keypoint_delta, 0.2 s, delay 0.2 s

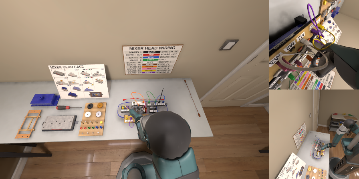R 32 715 309, 39 36 84, -92 15 36, 0, tips 18 41 107, 19 51 108, 7 45 62. Base. Head 82 58. Camera 855, 0 85 53, 100 0 0

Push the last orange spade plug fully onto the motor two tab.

R500454500500499501500499501t503521485i505481484m500501499 B500500500
